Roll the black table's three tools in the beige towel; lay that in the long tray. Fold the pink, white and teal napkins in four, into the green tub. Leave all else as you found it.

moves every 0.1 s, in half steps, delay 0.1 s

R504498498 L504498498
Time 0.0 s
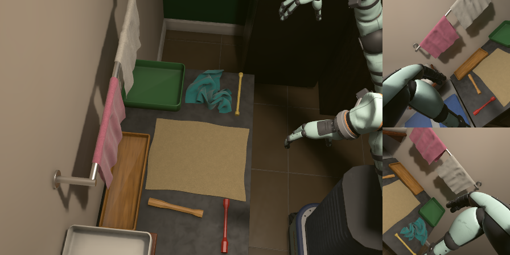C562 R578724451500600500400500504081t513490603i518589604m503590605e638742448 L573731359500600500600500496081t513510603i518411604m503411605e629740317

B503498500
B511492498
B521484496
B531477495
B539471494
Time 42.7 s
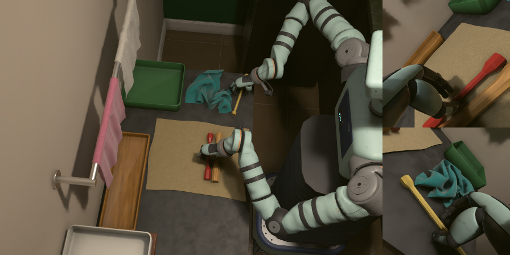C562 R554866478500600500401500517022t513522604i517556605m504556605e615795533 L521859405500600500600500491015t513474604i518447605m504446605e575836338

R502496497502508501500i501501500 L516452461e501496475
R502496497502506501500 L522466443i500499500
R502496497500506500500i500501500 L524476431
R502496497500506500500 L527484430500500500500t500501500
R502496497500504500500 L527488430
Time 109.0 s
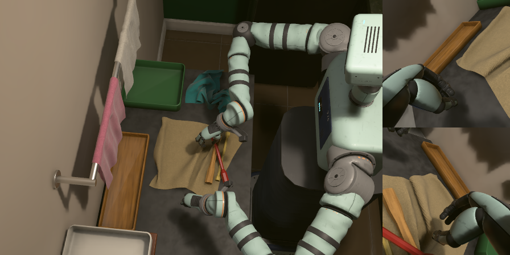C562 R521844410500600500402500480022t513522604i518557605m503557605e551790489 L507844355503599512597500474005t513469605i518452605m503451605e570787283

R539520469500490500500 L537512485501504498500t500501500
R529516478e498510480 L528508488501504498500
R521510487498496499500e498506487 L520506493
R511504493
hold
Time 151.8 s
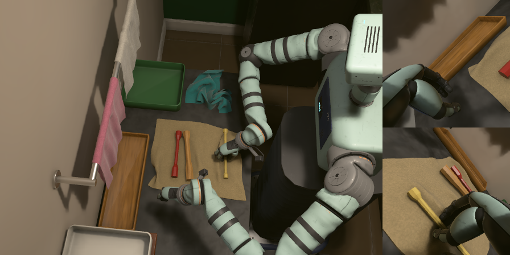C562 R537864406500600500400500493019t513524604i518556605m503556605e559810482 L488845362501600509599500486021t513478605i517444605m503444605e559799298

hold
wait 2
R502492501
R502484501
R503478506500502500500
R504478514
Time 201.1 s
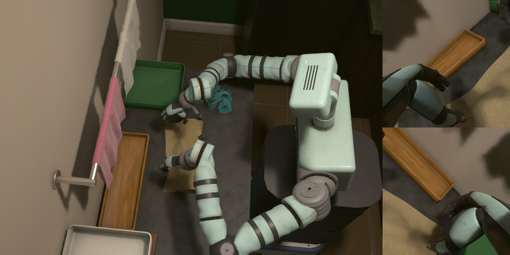C562 R490843432509599490400509504050t513508604i518571605m503571605e541836491 L491843388509599508600492496050t513492605i518429605m503429605e529813312

hold
hold
Re497474517
Re497442537
Re496426542
R504496500500500500500e498420538
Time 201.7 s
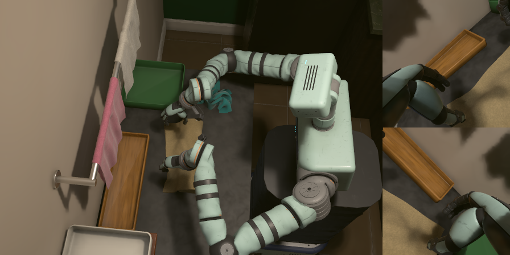C562 R490843432509599491400509504050t513508604i518571605m503571605e541830495 L491843388509599509600491496050t513492605i518429605m503429605e529813312

Re501418531
R502496501e503424523
Re503456511
R502496501
hold
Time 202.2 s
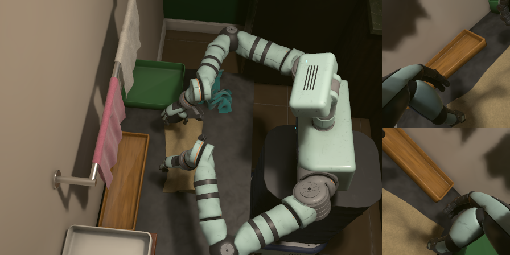C562 R491843432509599491400509504050t513508604i518571605m503571605e541810503 L491843388509599509600491496050t513492605i518429605m503429605e529813312

hold
hold
R508498498499500502500t500495500i500505500m500505500 L507498500t500505500i500495500m500495500
R514498496501500503500t500490500i500510500m500510500 L512498500499500502500t500511500i500490500m500490500
R519498495501500503500t500485500i500515500m500515500 L518498501500500504500t500515500i500485500m500485500
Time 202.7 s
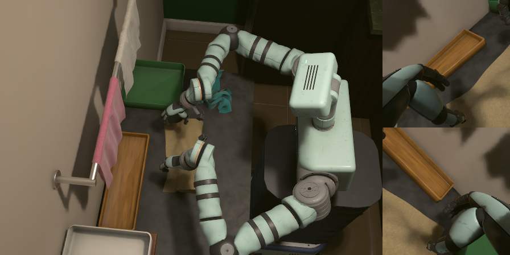C562 R491843432508599491400508504055t513506605i518573605m503573605e541810503 L492843388509599508600491496055t513494605i518427606m503427606e529813312

R524500495500500504500t500486499i500514499m500515500 L521500503t500514498m500485499
R525504494500500504500 L521504503500500504500i500493499
R522504494500500504500t500496499 L520504502500500504500i500496499
R522504494500500504500 L520506502500500504500m500499500
R524506495501500505500 L520508502501500505500
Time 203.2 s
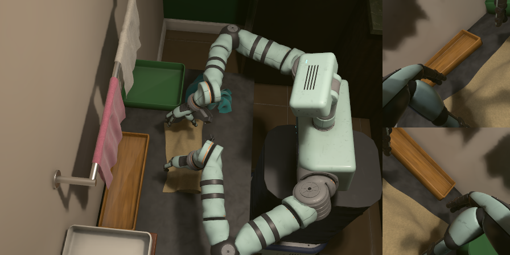C562 R497844430504599491400504504081t513490603i518589604m503590605e542810504 L496844388504600508600496496081t513510603i518412604m503410605e530813311

R524510495501500505500 L520508502501500505500
R521510496500500504500 L520510502500500504500
R518512497499500506500 L518512501500500504500
R517514498500500504500 L515514502500500504500
R516516500500500504500 L515516502500500504500
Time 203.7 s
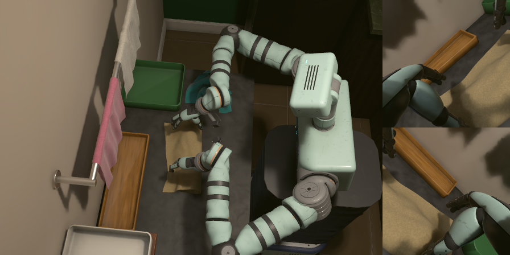C562 R502848429498600491400499504081t513490603i518589604m503590605e542812505 L501848389499600509600501496081t513510603i518411604m503410605e531815310

R514516499501500505500 L513516501500500504500
R513516498 L511516502500500504500
R508514498501500503500 L509514501
R505510499 L506510501501500503500
R504506500 L504506500
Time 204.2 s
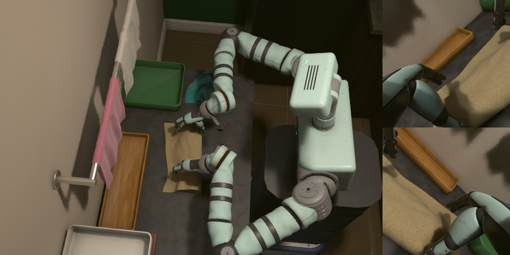C562 R504853429495599492400495504081t513490603i518589604m503590605e543816506 L503853389496600509600505496081t513510603i518411604m503410605e531819310

R504502500
hold
hold
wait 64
R503502499 L503502502
R503506499 L503508502
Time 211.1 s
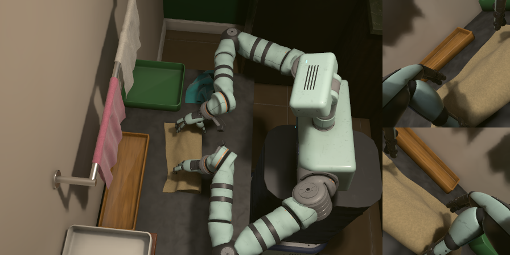C562 R504854429495599491400495504081t513490603i518589604m503590605e543816506 L503854389495599509600505496081t513510603i518411604m503410605e531820310

R504512500 L503512499
R504516500 L503516499
R503518499 L504518500
R502518501 L503518499
R502518501 L503516499
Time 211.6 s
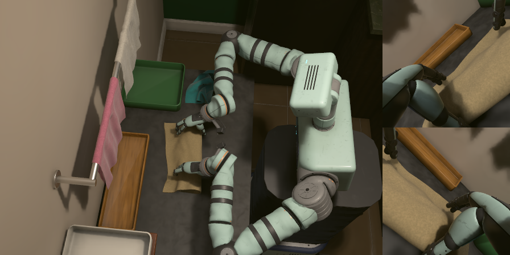C562 R505859429495599491400495504081t513490603i518589604m503590605e544819506 L504859389495600509600505496081t513510603i518411604m503410605e532823310

R503518499 L503516499
R503516499 L502516501
R503512499 L502514501
R502508501 L502510501
R502506501 L503506499
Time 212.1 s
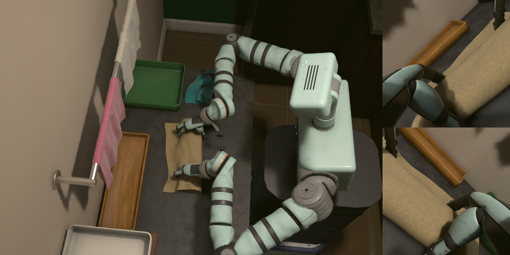C562 R505864429495599491400495504081t513490603i518589604m503590605e544823506 L504864389495600509600505496081t513510603i518411604m503410605e533826309

hold
hold
L502496501
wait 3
Rt500501500i500499500m500499500 Lt500497501i500501500m500502500
Rt500506501i500494501m500493500 Lt500488501i500506501m500507500
Rt500511501i500488501m500488500 Lt500483501i500512501m500513500
Rt500515501i500486501m500488500 Lt500485501i500514501m500513501
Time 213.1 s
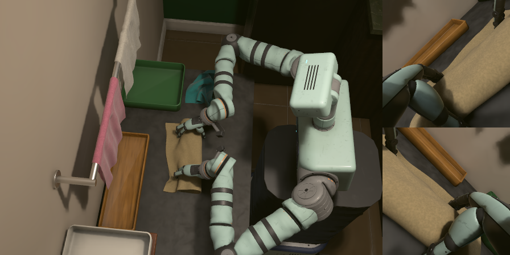C562 R505864429495599491400495504081t513492604i518587605m503588605e545824506 L504864389495599509600505496081t513507604i518413605m503413605e533827309

Rt500513500i500488500m500488500 Lt500486500i500513500m500513500
Rt500511500i500489500m500488500 Lt500496500i500502500m500501500
Rt500512500i500489500m500488500 Lt500491501i500504501m500501500
Rt500504500i500488500m500488500 Lt500491500i500505500m500502500
Ri500499500m500500499
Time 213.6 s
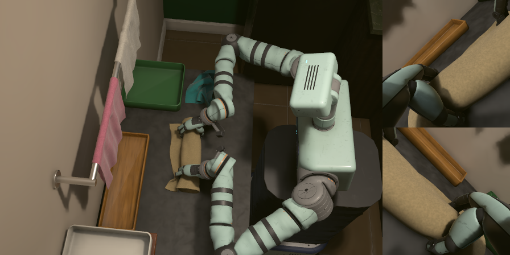C562 R505864429495599491400495504053t513505605i518571606m503571606e545824506 L504864389495599509600505496059t513494604i518423605m503423605e533827309

Rt501510499i500497499m500500499
Lt500494500i500504500m500503500
Rm500498500 Lt500494499i500504500
Lm500503499
Rm500497500 Lt500494499i500504500
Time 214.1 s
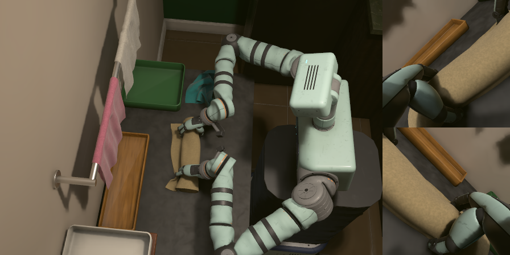C562 R505864429495599491400495504050t513508604i518571605m503570605e545824506 L504864389495599509600505496047t513488605i518429605m503427605e533827309

Li500505500m500503500
Lt500494500
Ri500495500 Lm500503500
Rt500508500 Lt500493500
hold
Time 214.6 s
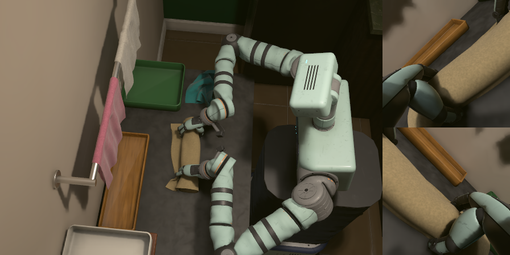C562 R505864429495599491400495504050t513508604i518571605m503570605e545824506 L504864389495599509600505496045t513487604i518430605m503428605e533827309

hold
Lm500503500
hold
Li500504500
Lt500493499
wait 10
R503490499 L502490501
R503482499 L502484501
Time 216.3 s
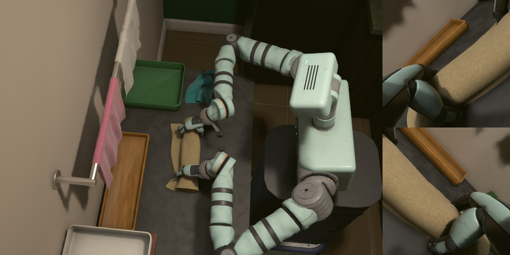C562 R505864429495599491400495504050t512508604i518571605m503570605e545824506 L504864389495599509600505496044t513486604i518430605m503429605e533827309

R502476501 L502476501
R500472500 L503472499
R499468497t501508500i500495500 L501470498i500504500m500503500
R498470496 L497470498
R495472497m500498500 L493470496t500493499i500504500
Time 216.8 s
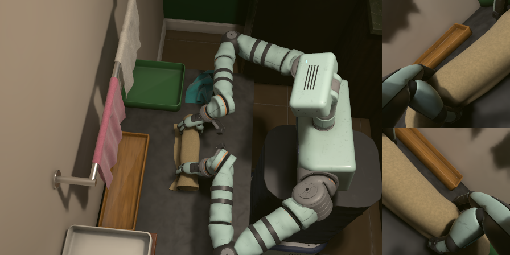C562 R504858429495599491400495504048t512510604i518570605m503569605e544820506 L503858389495599509600505496042t513486604i518432605m503430605e532823309

R494472494 L491472495
R491472492i499494500 L491474492
R487474490t500507499i499495500m500498499 L489476491m500503499
R485478489i500495500 L485478489i500503500
R485480489499502502500i500495500m500498500 L484480488
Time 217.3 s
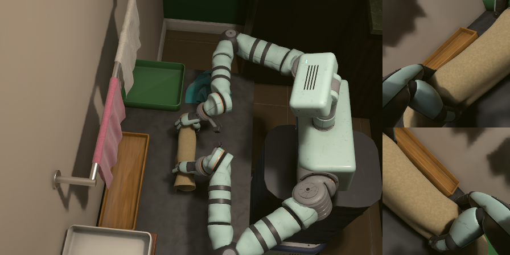C562 R501852427495600492400495504043t513512604i518568605m504567605e542816503 L500852387495599509600505496040t513484604i518433605m503430605e532819308

R485482486t500507499i500495500m500498500 L484482488m500503500
R484484488 L482482487500502500500
R484486488i500495500 L482484487i500503500
R483488485m500499500 L482488487
R483488485 L480490486
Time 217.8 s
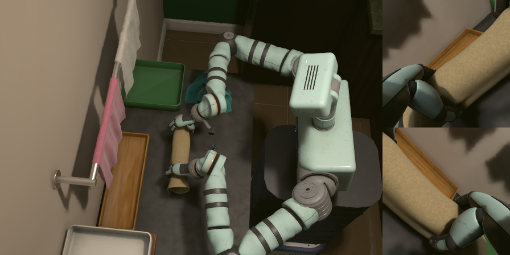C562 R496848423495599491400495505041t513513604i518567605m504565605e539814499 L494848383496600509600505495039t513484604i518434605m503431605e534817305

R482490487i500495500m500499500 L481490484499500502500t500494500
R484492488t501507500 L484492488
R487494490500502500500 L485494489
R491494492m500499500 L489496491t500493499i499503500
R494496494t500508499 L494496494
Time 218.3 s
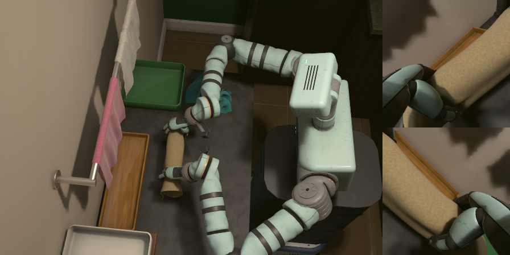C562 R491847420495600491400495506040t513513605i518566605m504565605e537813495 L489847379495600509600505495040t513484605i518434605m503431605e535816303

Ri500495500 L498496499
Rm500499500
Lm500503499
hold
hold
Lm500503500
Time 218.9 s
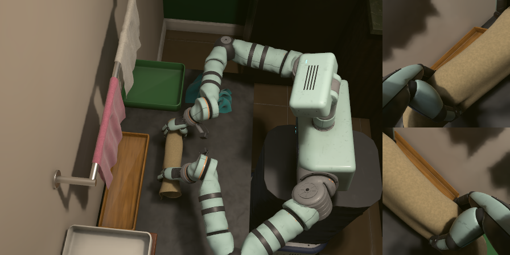C562 R490847419495599491400495506040t513513605i518566605m504564605e536813493 L488847379495600509600505495039t513484604i517434605m503431605e535816303

L503496499500502500500
Rt500508499
hold
hold
hold
hold
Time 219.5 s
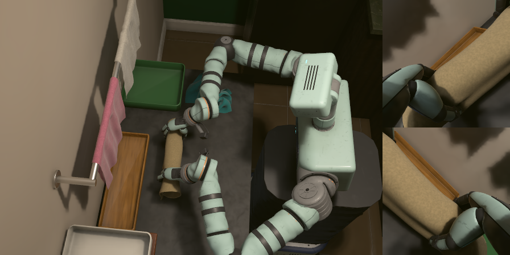C562 R490847419495599491400495506040t513513605i518566605m504564605e536813493 L488847379495600509600505494039t513484604i517434605m503431605e536817303

hold
hold
hold
Ri499495499m500499500
Rt500508499
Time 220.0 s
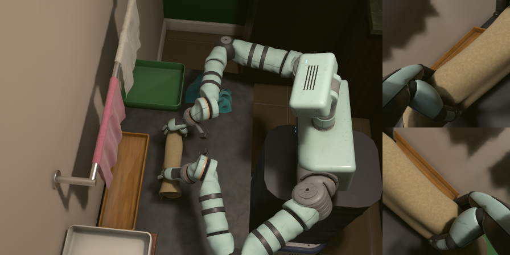C562 R490847419495599491400495506039t513513605i518566605m504564605e536813493 L488847379495599509600505494039t513484604i517434605m503431605e536817303

hold
Ri500496500
hold
hold
hold
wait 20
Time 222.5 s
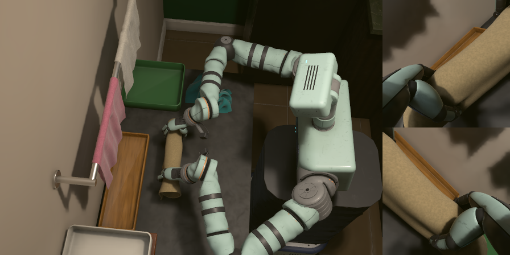C562 R490847419495599491400495506038t513514605i518565605m504563605e536813493 L488847379495599509600505494039t513484604i517434605m503431605e536817303

hold
hold
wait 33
R497496498 L497496498
R490496494 L490496494
R485496489 L483496490
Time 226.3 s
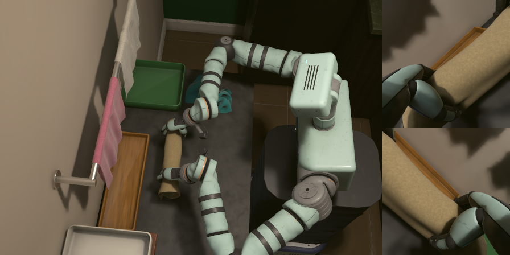C562 R489847419495599491400495506038t513514605i518565605m504563605e536813493 L487847378495600509600505494038t513484604i517434605m503432605e536817303

R481496489 L479496488
R479496488 L478496487
R478496487499502502500t500508499i500495500m500499500 L478498487
R479496488 L478498487t501493499i500503499
R479498488 L478498487
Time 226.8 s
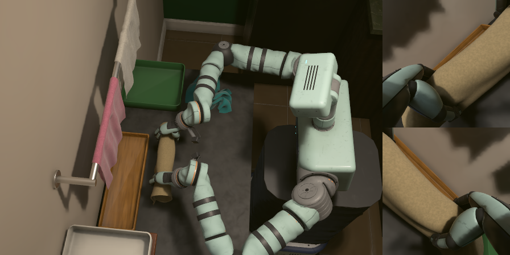C562 R483847415495599491400495507035t513516604i518564605m504563605e535814488 L481847375496600509600505494038t512484604i517435605m503432605e536817302

R478498490t500507499m500498500 L478496490i500503500m500503499
R478498490i500496499 L478496490500502500500
R478498490 L477496489
R479496488 L477498489i500503500m500502500
R478496490 L477498491
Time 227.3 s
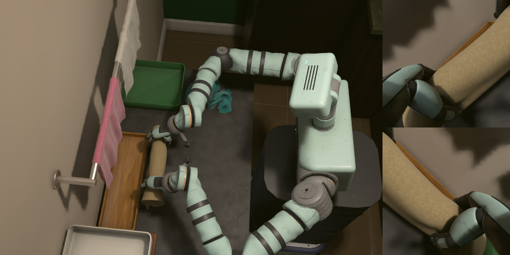C562 R476848411495599491400495507033t513517604i518563605m504563605e533814482 L474847371496600509600504493036t512483604i517435605m504433605e536818302

R478498490499502502500 L476498490
R480498491 L476498490t501493499i500503500
R480500491 L478498490
R478500490 L478498490501502503500m500502500
R478500490502502501500i499496500 L478500490
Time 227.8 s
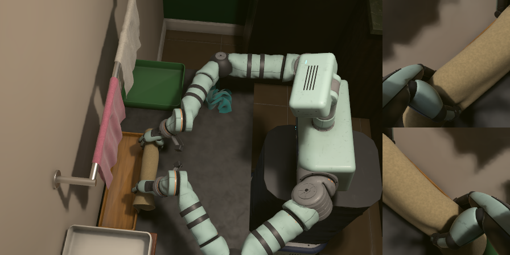C562 R469848408494599491400495508033t513517604i518563605m503563605e532814476 L466848368496600509600505493036t512483604i518435605m504434605e536819303

R480502491 L478502490
R480502491 L476502490i500504500
R479502492t500507499m500497499 L477504491
R479504492 L478504494m500502500
R478506494 L477504496499502502500t501493499
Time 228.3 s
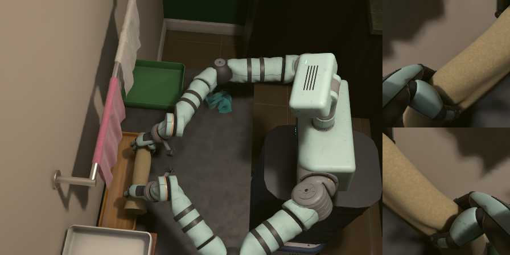C562 R462850405494600492400495509033t513517604i518563605m503563605e531814469 L459850365496599509600505492035t512483604i518436606m504434605e535820304

R479508497499502502500 L477506496i500503499m500502500
R480508498i500495499 L479508497t501492499
R481510501 L479510500
R481514501 L479512500i500503500
R480514502 L481514501
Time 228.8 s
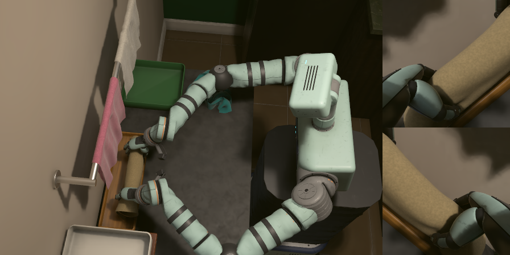C562 R455854404494599492401495509033t513517604i518562605m503563605e531815463 L452854364495599509599505491033t512482604i518437605m504435605e533822308

R483514502 L483514502m500502500
R485514503 L483514502
R484514504 L483514502
R484514504 L483514502t501493499i500504500
R486514504 L485514503
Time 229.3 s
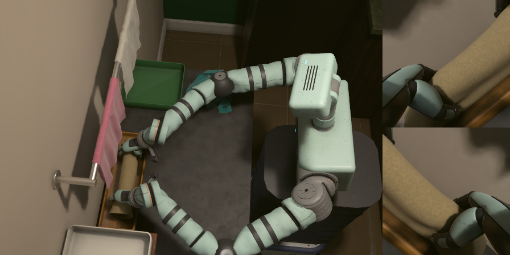C562 R449859404494599492401495509033t513517604i518562605m503563605e532816456 L447859364495599509599505491032t513481604i518437605m504436605e531825312

R489512503 L489512503m500502500
R494508503 L494508503
R498506503 L495504504m500502499
hold
L499498502t501492498
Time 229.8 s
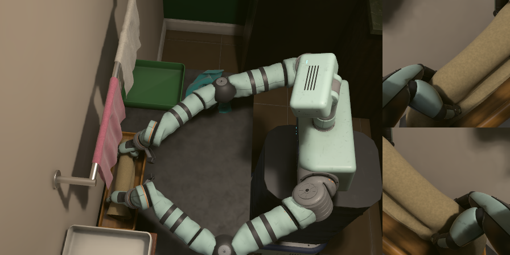C562 R446862404494599492401494509033t512517604i518562605m503562605e533817451 L444862364495599509599506491032t512481604i518437605m504436605e530826315

Lt501492499
hold
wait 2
L503496502i499504499m500502500
L502496504
hold
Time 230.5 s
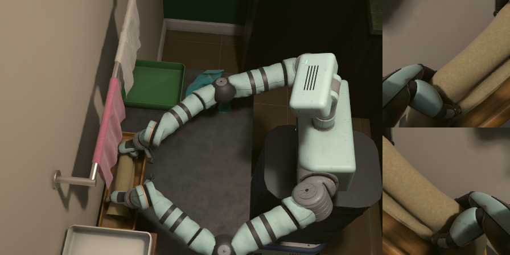C562 R446862404494599492401494509033t512517604i518562605m503562605e533817451 L443862364495599509599506491031t512481605i518438605m504436605e530826315

hold
R505500503i500497500m500498500 Li500503500
Rt500501501i500502501m500503501 Lt501499500i500498501m500497501
Rt500489501i500512501m500512501 Lt501512501i500488501m499488501
Rt500481500i500518500m500518500 Lt501521500i500482500m499483500
Rt500481499i500517499m500516499 Lt500521499i500484499m500485499
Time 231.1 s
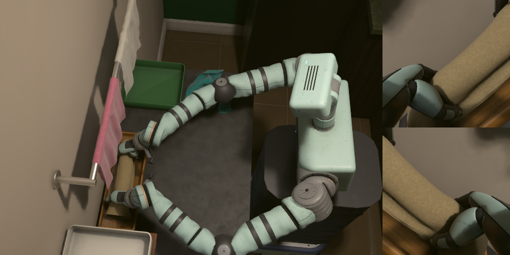C562 R446862404494599492401494509045t512512605i518569606m503570606e533817451 L443862364495599509599506491044t513486605i517430606m504429606e530826315

Rt500487499i500510499m500509499 Lt500517498i500491499m500491499
Rt500495500i500503500 L504496500t500506499m500497500
Rt500499500m500503500 Lt500501500
hold
R505496503 L503496502
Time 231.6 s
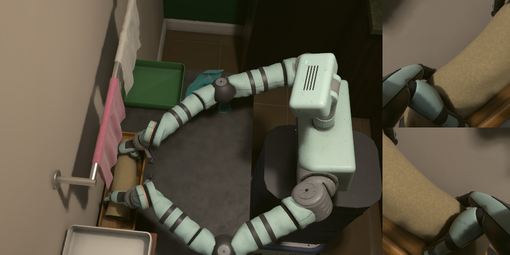C562 R446862404494599492401494509073t512496605i518582606m503581605e533817451 L443862364495599509599506491074t513504604i518418605m503418605e530826315

R505494503 L503494502t500499500
hold
L503494502
R506494501m500499500
L503494502
R507494504 L504494500
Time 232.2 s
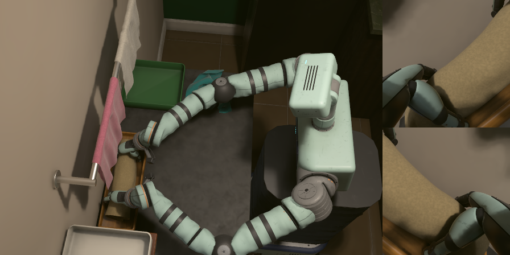C562 R446862404494599492401494509073t512497605i518582606m503582605e533817451 L443862364495599509599506491072t513503604i518418605m503418605e530826315

R507494504 L504494500
L503494502
R506494501 L503494502
L503494502
R507494504 L503494502
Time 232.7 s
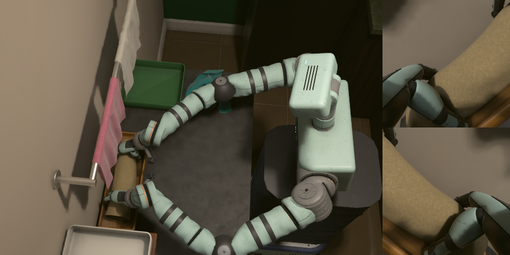C562 R446861404494599492401494509072t512497605i518582606m503582605e532817451 L444861364495599509599506491072t513503604i518418605m503418605e530826315

R507494504 L503494502
L506494501
hold
hold
hold
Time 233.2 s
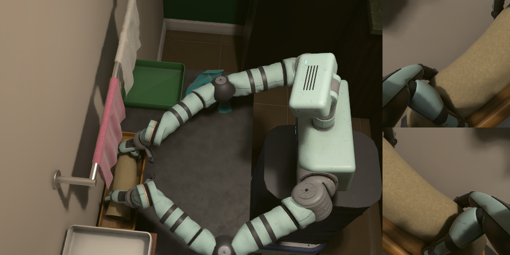C562 R447861404494599492401494509072t512497605i518582606m503582605e532817452 L444861364495599509599506491072t513503604i518418605m503418605e530826314

hold
hold
R507494504
R509494505
hold
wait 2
